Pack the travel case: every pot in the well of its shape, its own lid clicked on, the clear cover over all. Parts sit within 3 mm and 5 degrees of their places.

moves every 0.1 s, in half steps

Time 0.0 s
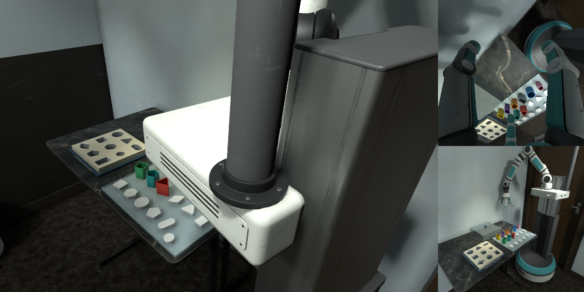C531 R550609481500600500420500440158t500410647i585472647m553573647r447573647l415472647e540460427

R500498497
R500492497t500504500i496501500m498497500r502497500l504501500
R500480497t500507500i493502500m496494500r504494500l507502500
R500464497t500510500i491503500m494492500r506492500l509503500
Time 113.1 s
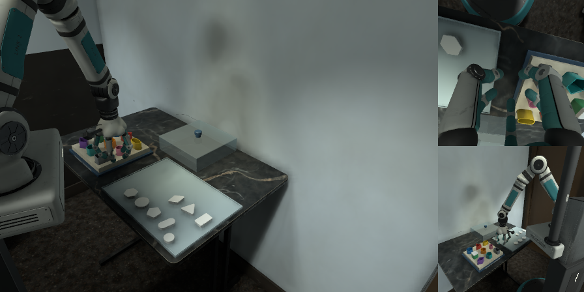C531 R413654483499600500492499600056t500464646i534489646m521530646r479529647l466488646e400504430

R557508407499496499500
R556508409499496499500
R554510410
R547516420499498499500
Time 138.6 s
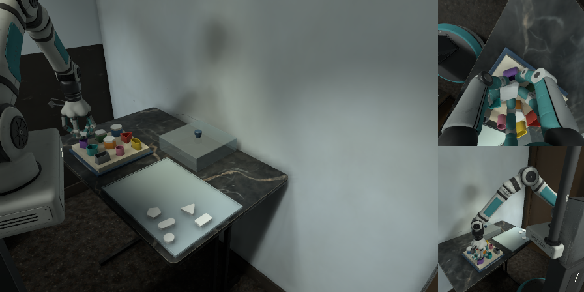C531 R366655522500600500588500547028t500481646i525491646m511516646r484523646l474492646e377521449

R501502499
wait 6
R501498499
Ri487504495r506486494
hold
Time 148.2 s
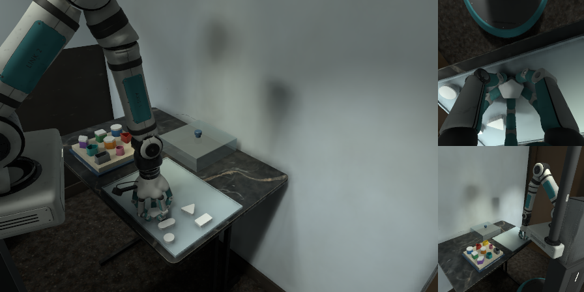C531 R455671429500600500544500590038t500474647i526492646m516522647r484523646l474492647e435510415

R499500499t500499499i496501500m500500499r499501500l501500500
Rt500504499i498501499m497496498r502498499l503501499
R499496499t500509497i493503496m493491496r505493496l509503496
R497480500t500512495i487504493m490486493r509488493l515505492
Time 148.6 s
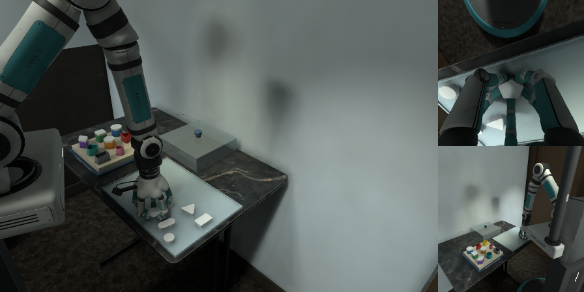C531 R455671430500600500544500590037t500475647i524492646m515522647r484522646l475492647e434510415

R492462506500502500500t500512495i486504493m490486492r509487493l516505492
R475454523500504500500
R455458543500506500500l514504493
R440468561500508500500
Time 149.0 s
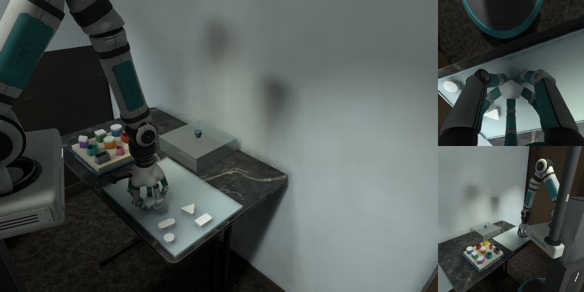C531 R450663435501600500546500589035t500475647i524492646m515521646r484522646l476492646e425504414

R431476570500508500500
R427482574501508501500
R427484574501508501500
R429484576501508501500
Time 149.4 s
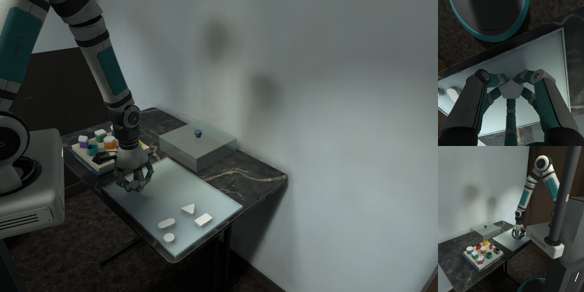C531 R435659451501600500551500586035t500475647i524492646m515521646r484522646l476492646e413501419

R427484577500508503500
R426484576500508503500
R427484574501508501500
R427484574501508501500
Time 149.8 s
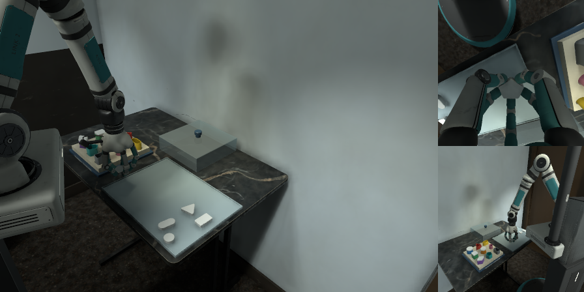C531 R419655467501600499556500583035t500475647i524492646m515521646r484522646l476492646e404501425

R427484574501510501500
R427484577501510501500
R427484577501508501500
R427484574501508501500
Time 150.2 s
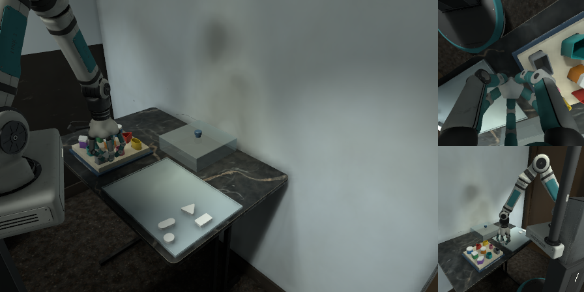C531 R404652484501600499562500579035t500475647i524492646m515521646r484522646l476492646e395503430

R427484574501508501500t500512494i487504494m491486492r508489494
R430486571501508501500
R434488570501508501500
R441496563501506501500
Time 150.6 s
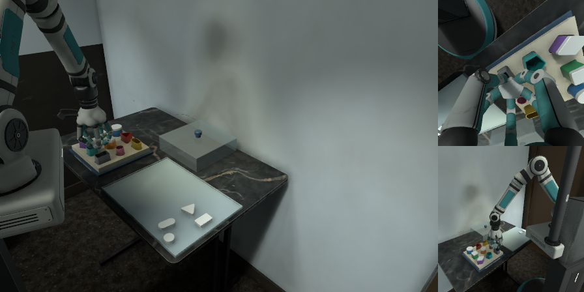C531 R389650499501600499567500575035t500476646i524492646m515521646r485522646l476492646e388507436

R450504551501504501500
R465516536501504501500
R479524521501504501500
R492524509
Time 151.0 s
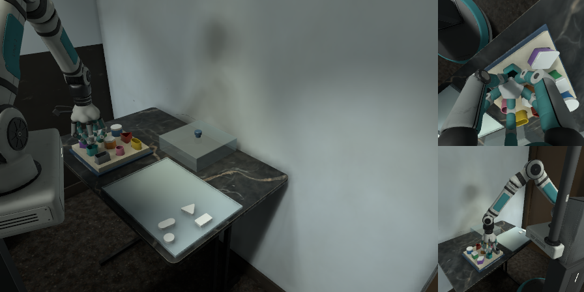C531 R381653508500600500569500572035t500476646i524492646m515521646r485522646l476492646e384512442

R499516501
R500508497
R500502497
hold
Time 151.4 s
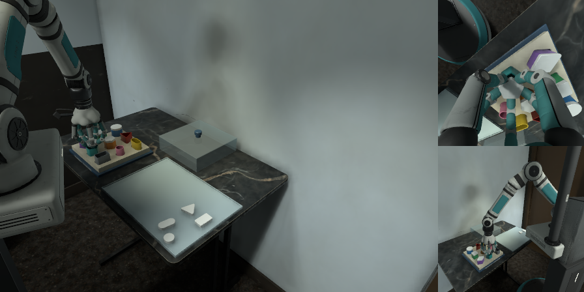C531 R380656509500600500569500572035t500476646i524492646m515521646r485522646l476492646e384514443

hold
hold
R500502497501500501500
R500506497501500504500
R500508497t500513494i488504495l513505494
